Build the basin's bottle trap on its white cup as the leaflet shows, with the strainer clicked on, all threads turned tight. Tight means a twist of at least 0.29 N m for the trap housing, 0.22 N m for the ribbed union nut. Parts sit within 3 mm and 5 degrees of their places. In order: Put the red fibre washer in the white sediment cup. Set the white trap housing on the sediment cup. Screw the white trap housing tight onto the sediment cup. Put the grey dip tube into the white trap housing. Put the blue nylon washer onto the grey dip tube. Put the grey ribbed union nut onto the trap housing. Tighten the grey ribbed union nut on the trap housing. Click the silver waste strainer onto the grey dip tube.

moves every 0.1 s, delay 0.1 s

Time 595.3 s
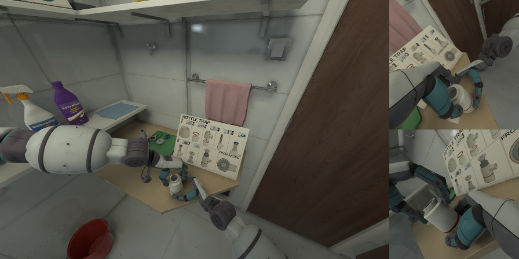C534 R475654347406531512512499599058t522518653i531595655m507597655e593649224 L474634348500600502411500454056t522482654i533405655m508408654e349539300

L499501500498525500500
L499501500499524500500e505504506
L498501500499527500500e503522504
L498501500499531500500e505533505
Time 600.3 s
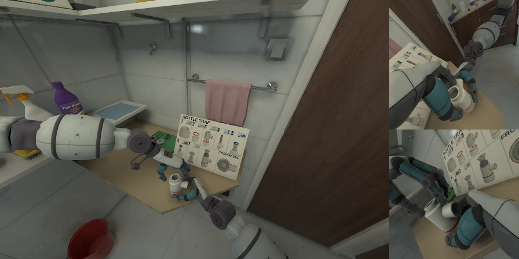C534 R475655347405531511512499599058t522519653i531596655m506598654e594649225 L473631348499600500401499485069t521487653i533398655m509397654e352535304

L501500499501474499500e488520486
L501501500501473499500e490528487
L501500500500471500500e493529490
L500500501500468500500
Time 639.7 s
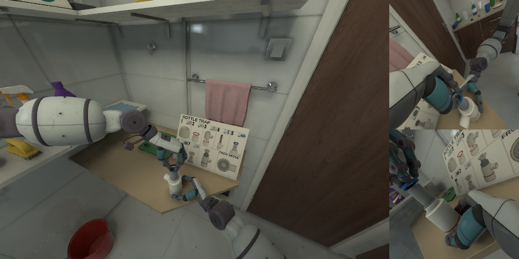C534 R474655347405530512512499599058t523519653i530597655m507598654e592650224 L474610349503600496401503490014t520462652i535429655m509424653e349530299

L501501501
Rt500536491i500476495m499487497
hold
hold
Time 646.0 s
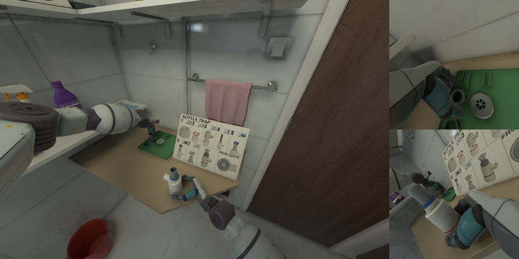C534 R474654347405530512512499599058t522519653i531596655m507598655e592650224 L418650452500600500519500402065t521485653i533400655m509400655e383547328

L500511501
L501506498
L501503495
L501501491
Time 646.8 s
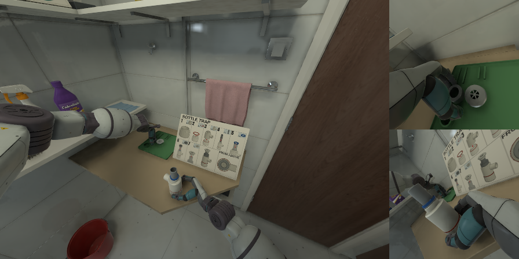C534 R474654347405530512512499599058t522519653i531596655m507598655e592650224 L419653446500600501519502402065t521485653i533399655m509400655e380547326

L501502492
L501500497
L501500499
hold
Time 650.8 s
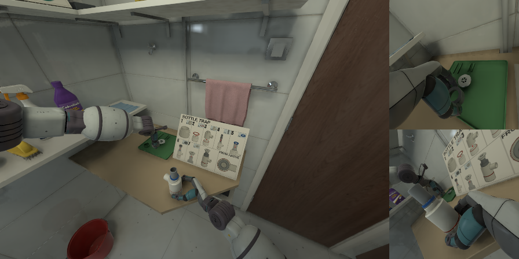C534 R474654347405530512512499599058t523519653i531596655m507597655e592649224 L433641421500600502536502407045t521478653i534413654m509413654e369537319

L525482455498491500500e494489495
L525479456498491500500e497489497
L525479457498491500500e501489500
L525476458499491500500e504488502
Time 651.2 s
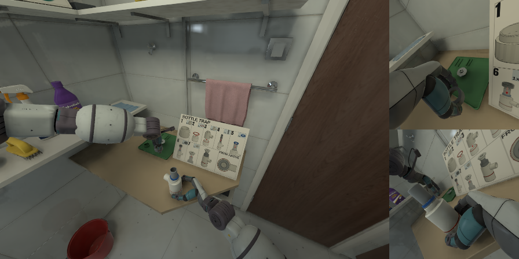C534 R474654347405530512512499599058t523519653i531596655m507597655e592650224 L442633404501600502547501412045t521478653i534413654m509413654e367534317

L525477457498492501500e505489503
L525475459498492501500e506490504
L524475459498491500500e508488505
L524476458498491500500e512487507
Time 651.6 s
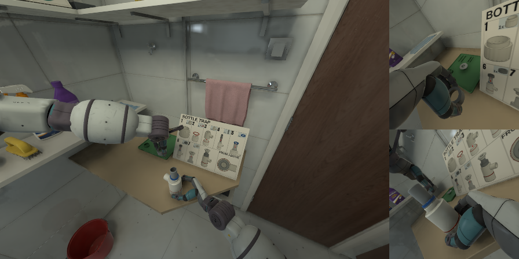C534 R474654347405530512512499599058t523519653i531596655m507598655e592649224 L452622386501600502557501418045t521478653i534413654m509413654e368529317

L525475458499491501500e514486509
L525476458499491501500
L525478458498491501500
L525480457498491501500e522491514
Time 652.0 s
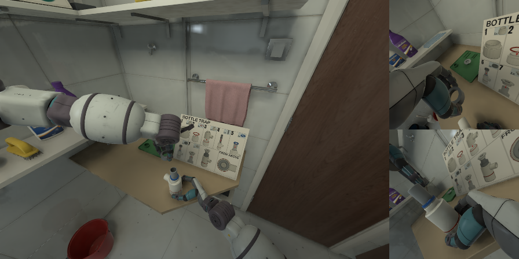C534 R474655347405530512512499599058t523519653i531596655m507598655e592649224 L463612368501600503568501427045t521478653i534413654m509413654e372525321

L525485457498491501500e526491516
L521495463498492501500e524497515
L516505472498494500500e520504512
L509509485499496500500
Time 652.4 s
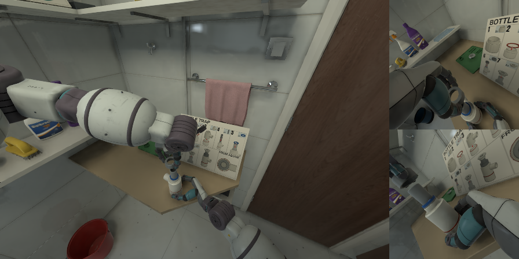C534 R474654347405530512512499599058t523519653i531596655m507598655e592650224 L472607351501600502576501435045t521478653i534413654m509413654e382522326

L503510495
L500506500
hold
hold
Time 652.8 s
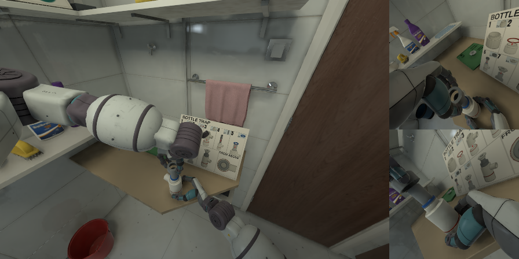C534 R474655348405530512512499599058t523519653i531596655m507598655e592649224 L474611348501600501578500437045t521478653i534413654m509413654e386525329

hold
L500501501
L500502502
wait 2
L500501501
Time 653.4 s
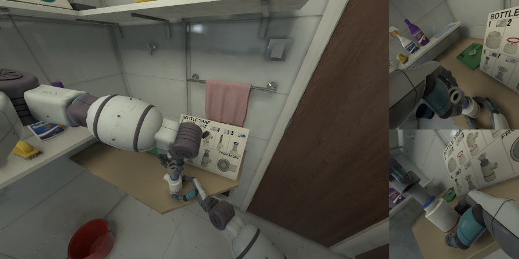C534 R474655348405530512512499599058t523519653i531596655m507598655e592649224 L474612349501600501578500437045t521478653i534413654m509413654e386525329

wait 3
L499501501499500500500
L499503501
L500504500499500500500
L500505500
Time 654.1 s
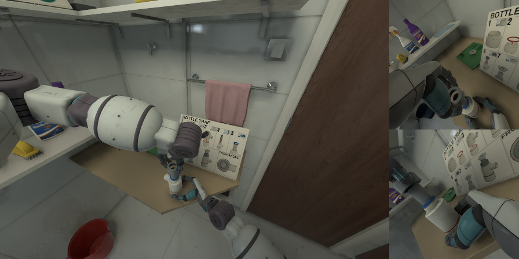C534 R474655348405530512512499599058t523519653i531596655m507598655e592649224 L474612349501600500578500437045t521478653i534413654m509413654e385526329

L500506501
L500507501
L500506500
L500506500
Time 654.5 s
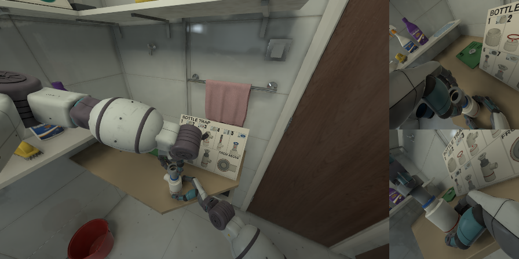C534 R474655348405530512512499599058t523519653i531596655m507598655e592649224 L474615349500600500578500437045t521478653i534413654m509413654e386527329

L500506500
L500506501
L500506501
L500506501
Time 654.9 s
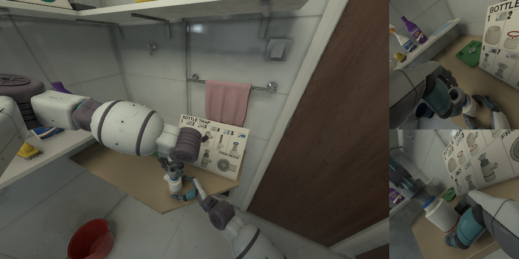C534 R474655348405530512512499599058t523519653i531596655m507598655e592649224 L474617349500600500578500437045t521478653i534413654m509413654e386529330

L500506500e501500501
L500506500e501500501
L500506500t500481497e500502501
L500506501e500503501
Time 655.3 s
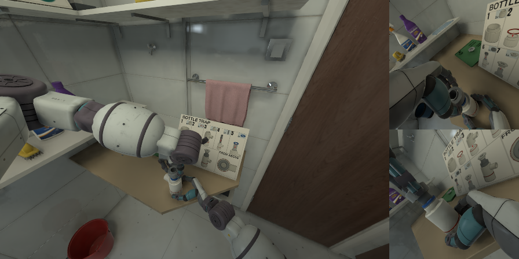C534 R474655347405530512512499599058t523519653i531596655m507598655e592650224 L474620349501600500578500437045t521478653i534413654m509413654e387529330

L499506501e501502501
L500506500
L500506500
L500505501
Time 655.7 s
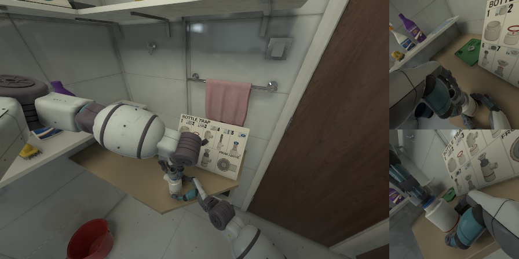C534 R474654347405530512512499599058t523519653i531596655m507598655e592650224 L473621348500600500578500437045t521478653i534413654m509413654e387529330

L500506501
L500507500
L500506500
L500506500
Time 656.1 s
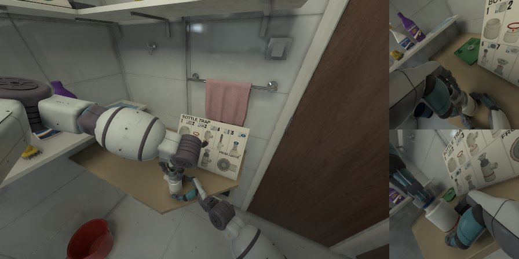C534 R474654347405530512512499599058t523519653i531596655m507598655e592650224 L474624348500600500578500437045t521478653i534413654m509413654e387531330

L500506501
L500506501
L500505501
R500500500 L500500501
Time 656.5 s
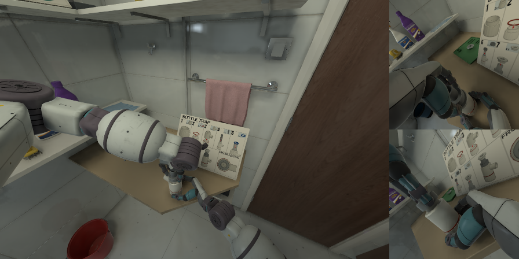C534 R474654347405530512512499599058t523519653i531596655m507598655e592650224 L474626348500600500578500437045t520479653i534413654m509414654e388532331

hold
hold
R500501500
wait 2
L500501500500512500500
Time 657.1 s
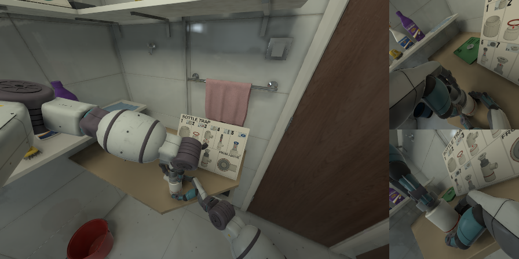C534 R474654347405530512512499599058t523519653i531596655m507598655e592650224 L474626348500600500578500437045t520479653i534413654m509414654e388533330

R500502500 L500502500500524500500
R500503500 L500502500499534499500e474489484
L500502500499542499500t502480497
R500504500 L501502500500549498500e455490468
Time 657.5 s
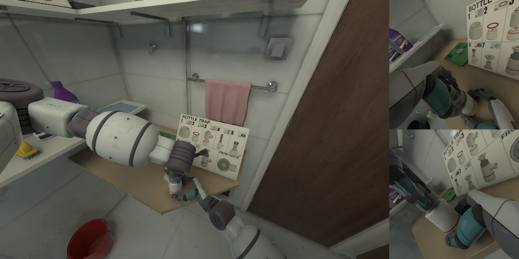C534 R474654347405530512512499599058t523519653i531596655m507598655e592650224 L474626348500600500555500417045t520479653i534413654m509414654e382530327

L501502500500553498500e451490462
R499504500 L501502499499553498500
L501501499499552498500e460493462
L501501499499548497500
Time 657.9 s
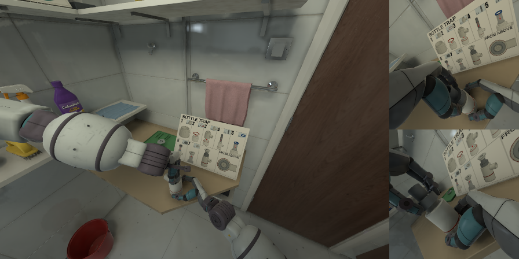C534 R474654347405530512512499599058t523519653i531596655m507598655e592650224 L474626349498600500484499401045t521479653i534413654m509414654e364525314

Re499500500 L501502499499543497500e483483479
L501502499499538497500
L501501500499528498500
Rt499537491i498478496m500487497 L501501500499519498500
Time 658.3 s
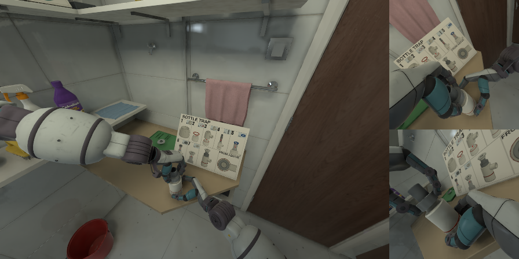C534 R474654347405530512512499599058t523519653i531596655m507597655e592650224 L474626349499600501427499432045t521479653i534413654m509414654e356518305

L501501500499515499500e517470507
L500501500499515500500e518471508
L500501500499515500500e514481506
L500501501499515500500
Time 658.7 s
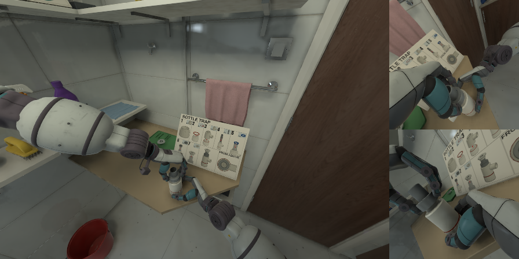C534 R474654347405530512512498599058t523518653i530596655m507597655e592650224 L474626349499600500410500456045t520478653i534413654m509414654e362506307

L500501501499515500500e504501504
L501501501500516500500
L501501501500518500500e483536497
L500501500500518499500
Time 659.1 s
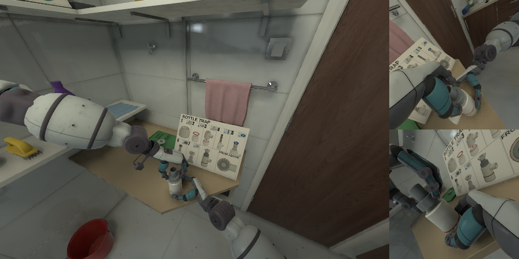C534 R474654347405530512512498599058t523519653i530596655m507597654e592650224 L475626348499600500403499474045t521479653i534413654m509414654e362508308

L499501501499518499500e487538498
L500501501500518500500
L500501500500521500500
L500501500500529500500
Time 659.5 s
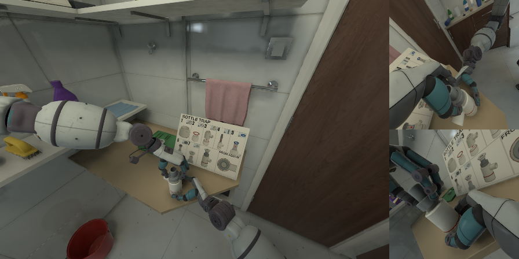C534 R474653347405530512512499599058t523519653i530596655m507597654e592650223 L475626348500600500400500501045t521479653i534413654m509414654e357522307

L500501500499537500500e517518519
L500501501499543500500
L500501501500549500500e534509530
L499501500500553500500e541504533
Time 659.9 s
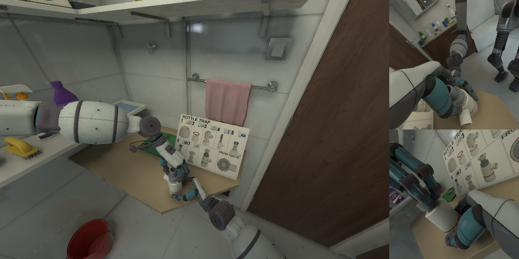C534 R474654347405530512512498599058t523519653i530596655m507597654e592650224 L475626348500600500418500558045t522478653i534413654m509414654e367531317

Rt498537491 L499501500500554501500
L499501501500554502500e547499531
L499501501500554502500e547495528
L498501502501554502500e545493524
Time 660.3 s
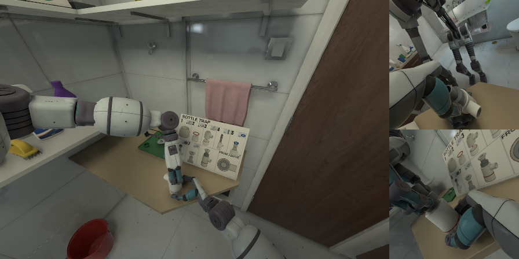C534 R474654347405530512512498599058t523519653i530596655m507597654e592650224 L475626347502600500485500599045t522478653i534413654m509413654e384532329

L498501502501554502500i498510498e540491519
L498501502501555502500e535489515
L498501502501555502500e532486512
L498501502501548502500e525481508
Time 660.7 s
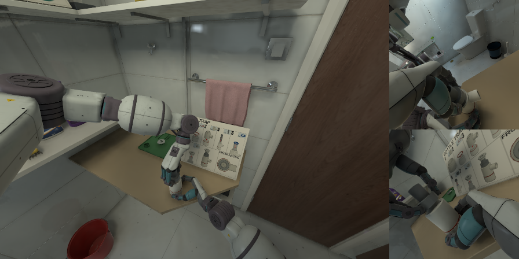C534 R474654347405530512512499599058t523519653i530596655m507597654e592650224 L474627347502600499552500585045t522478653i533412655m509413654e395529334

L498501502501538501500e520482505
L499501502501524501500
L499501502501511501500
hold
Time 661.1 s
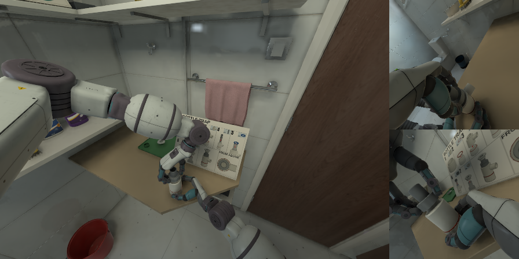C534 R474654347405530512512499599058t523519653i530596655m507598654e592650224 L474626347501600499590500543045t521478653i533413654m509413654e403523336

hold
L499501502501499500500t500486498i499508498m500506498
Lt500495500i500503500m500502500
Rt497536491i500477496 L499501501500498500500t501500500i500499500m500499500
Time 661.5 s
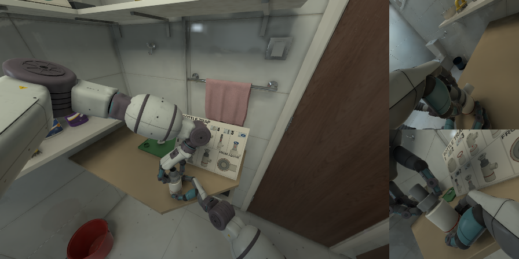C534 R474654347405530512512499599058t523519653i530596655m507598655e592650224 L474626347500600500591500542045t521478653i533413654m509413654e403523336

L500501501500497500500t501500500
L500501502500489500500t501500500i500499500m500499500
L500500502500479501500t501500500i500499500m500499500e496503499
L500500502500469501500t501503500i500497500m500497500
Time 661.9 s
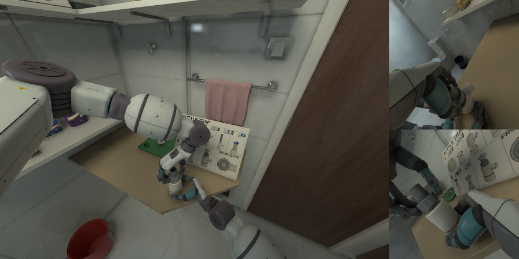C534 R474654347405530512512499599058t523519653i531596655m507598655e592650224 L474626348500600500585500553049t521481654i533411655m509411655e402524336

L501500502500460500500t500506500i500492500m500491500e484508495
L501501501500453499500t500505500i500491500m500489500
L500499501500450500500t500501500m500493500e471510489
L499500501499448500500t500498500m500498500e466506485
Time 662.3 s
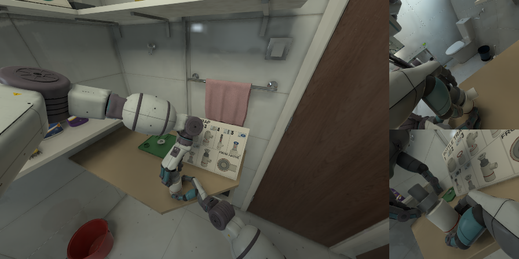C534 R474654347405530512512499599058t523519653i531596655m507598655e592650224 L474626348500600501548500588061t521485654i533404655m509403655e397527334

L500500501499447499500m500501500
L500500501500448499500e456504476
L499500500500448499500e454501472
L500499500500448498500e454499469
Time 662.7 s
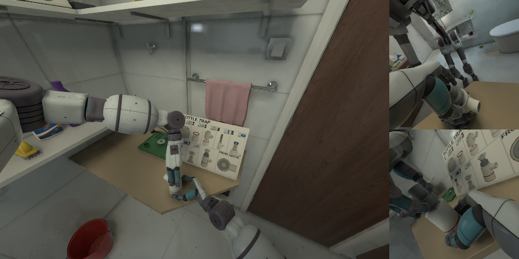C534 R474654347405530512512499599058t523519653i531596655m507598655e592650224 L474626348498600500473500596062t521483654i533401655m509401655e382529327

L500500500500448498500
L500500500500448499500e460494467
L500499500501450499500
L501499499501458498500e476484475
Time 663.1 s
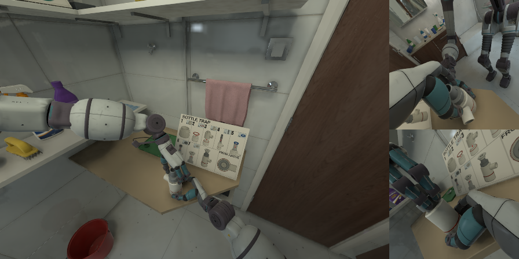C534 R474654347405530512512499599058t523519653i531596655m507598655e592650224 L474627348498600499414499550062t521483654i533401655m509401655e365528315

L501499499501466498500
L500500500501470499500
L500500500501473499500e501471493
L500500500501478499500
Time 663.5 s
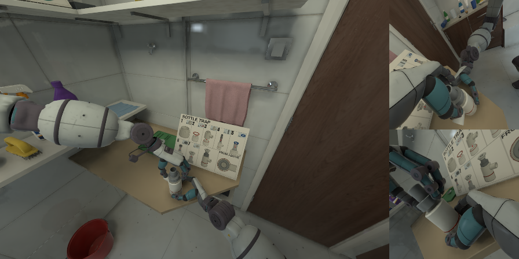C534 R474654347405530512512499599058t523519653i531596655m507598655e592650224 L474626348499600499400499498062t521483654i533401655m509401655e358519307

L500499500501482499500
L500500499500484500500e511475501
L500499499500485500500e502494498
L501500499500485500500e487516493
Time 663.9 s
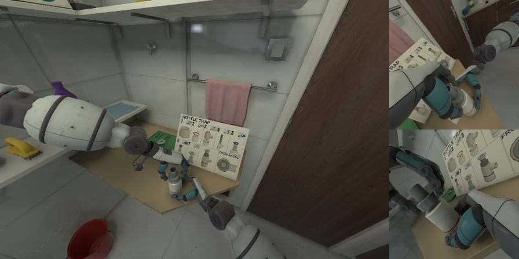C534 R474654347405530512512499599058t523519653i531596655m507598655e592650224 L474626348500600500406500466062t521483654i533401655m509401655e361507307

L500500500500484500500e479534490
L499501500500480500500e477544489
L500500501500475500500
L500500501500473501500
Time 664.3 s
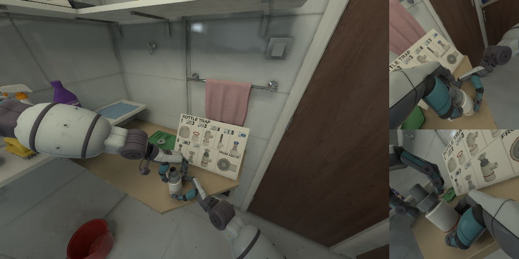C534 R474655347405530512512499599058t522519653i531596655m507598655e592649224 L474626348500600499419499441062t521483654i533401655m509401655e354522303

L500502500500471501500
L500501501501466501500e506520510
L500501501501460501500e516514520
L500501501501455501500
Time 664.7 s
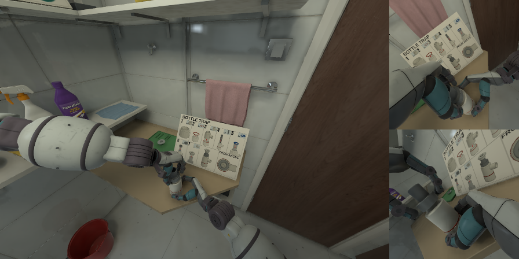C534 R474654347405530512512499599058t522519653i531596655m507598655e592650224 L474626348500600499449499414062t521483654i533401655m509401655e354529305

L500500501501451502500e539508538
L500503500500448502500e548508543
L501501501500448503500e555508543
L501501500499451503500e555503538
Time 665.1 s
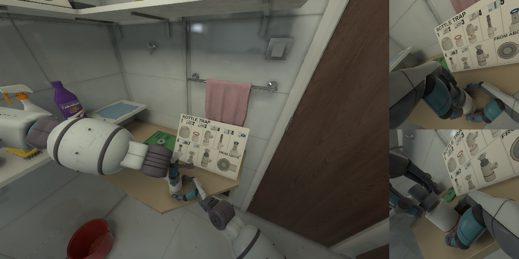C534 R474654347405530512512499599058t522519653i531597655m507598655e592650224 L474626348502600500518499402062t521483654i533401655m509401655e367533318

L500501500499454503500
L500501500499461503500e538508522
L500501499499469503500e529504516
L500500500499481503500e522497511
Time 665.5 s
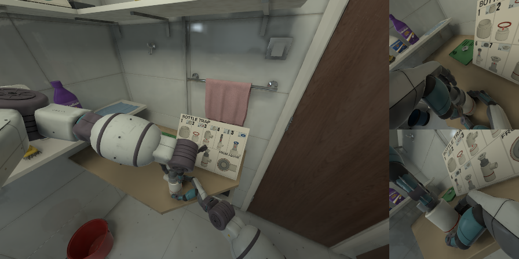C534 R474654347405530512512499599058t522519653i531596655m507598655e592650224 L474626348502600501575499434062t521483654i533401655m509401655e385537329

L500501499498492502500
L500501499
L500501500
hold
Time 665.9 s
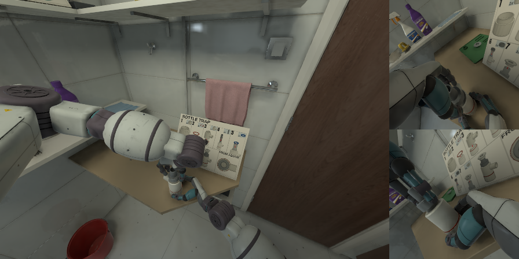C534 R474654347405530512512499599058t522519653i531596655m507598655e592650224 L474625348500600500586500449062t521483654i533401655m509401655e390536332

hold
L500501500500501500500t500498500i501502500m500503500
Lt500495500i501505500m500505500
L500500500500501500500m500505500
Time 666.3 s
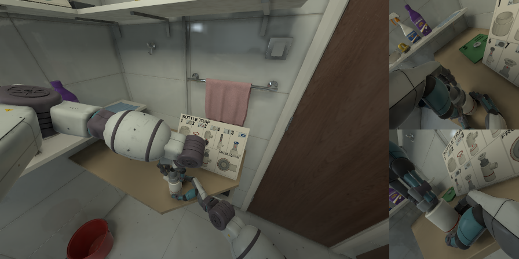C534 R474654347405530512512499599058t522519653i531596655m507598655e592650224 L474626348500600500585500448057t521481654i534403655m509404655e390536332

L500500501500501500500t500495500i500505500m500505500
L500501501500502500500t500495500i500505500m500505500
L500501500500504500500t500500499i500505500m500505500
L500500500500511500500i500505500m500505500
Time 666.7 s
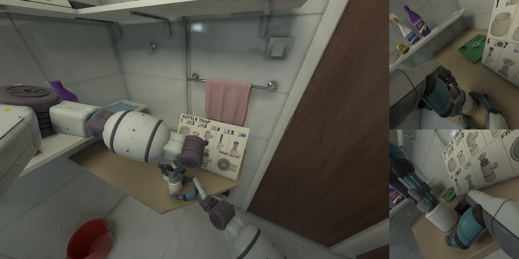C534 R474654347405530512512499599058t522519653i531596655m507598655e592650224 L474626348500600500584500446048t522478654i534409655m509409655e390536332

L500501500500520500500t500499500i500501500m500501500e487492493
L500501500500532499500t500491499i499502499m500503498
L500501500500542499500t500484498i499505499m500505498e467485480
L500501500500550499500t501481496i499509498m500508497
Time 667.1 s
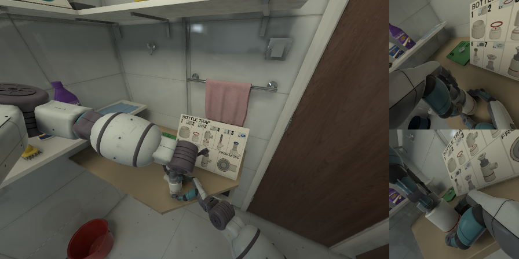C534 R474654347405530512512499599058t522519653i531597655m507598655e592650224 L474626348499600500552500414046t522477653i534410654m509410654e381532327

L500500499499554498500t501482497e450486463
L500500499499554497500m500509498
L500500499500553497500e452491457
L500499499500550497500
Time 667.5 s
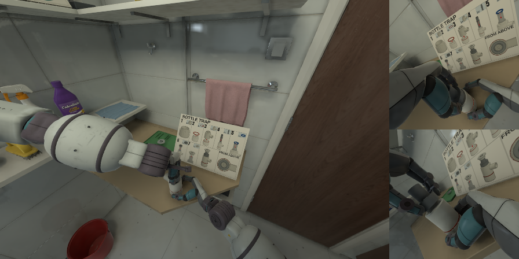C534 R474654347405530512512499599058t522519653i531596655m507598655e592650224 L474626348498600499485499401045t522476653i534411654m509410654e366528316

L501500499499546497500e475488472
R500505501 L501500500499539497500
Rt499536491i498477495e500500502 L500500500499529497500e496481491
L500500500499521498500
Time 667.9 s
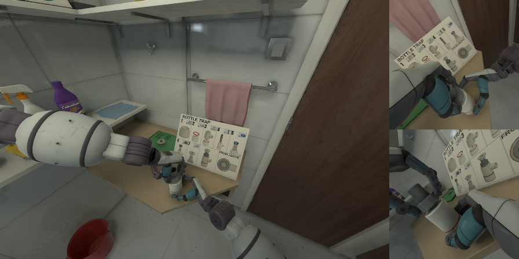C534 R474654347405530512512499599058t522519653i531596655m507598655e592650224 L474626348499600500427500432045t521476653i534411654m508410654e355520304

L501500501499518499500
L501500500499518499500
L500499501499517499500
L500499501499517500500e518473508
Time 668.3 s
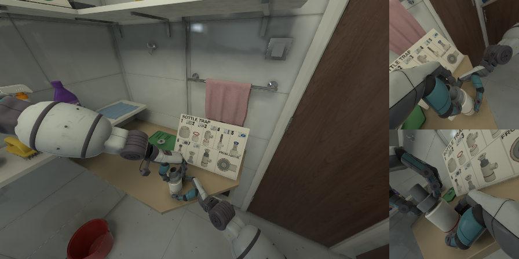C534 R474654347405530512512499599058t522518653i530596655m507597654e592649224 L474626348500600500411500454045t521476653i534411654m508410654e360509306

L500500502500516500500e509489505
L500499501500515500500e501503502
L500499501500516500500
L501499501500516500500e485534497
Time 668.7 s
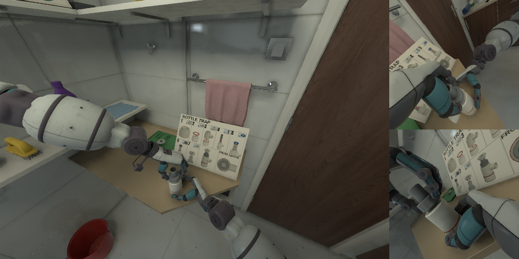C534 R474654347405530512512499599058t523519653i530596655m507597654e592649224 L474626348499600500404499474045t522476653i534411654m508411655e362507307

L500499500499516499500
L499500500499516499500e489532498
L500499500500517499500
L500499500500524500500
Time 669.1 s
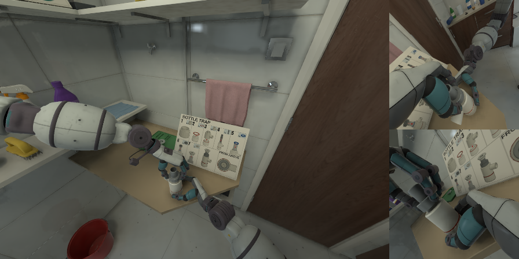C534 R474654347405530512512499599058t523519653i530596655m507597654e592650224 L474626348500600500400500501045t522476653i534411654m508411655e357522306

L500499501500532500500e509522513
L500500501499538500500e518517520
L500500501499545500500e528513527
L500500501500551500500e538508533
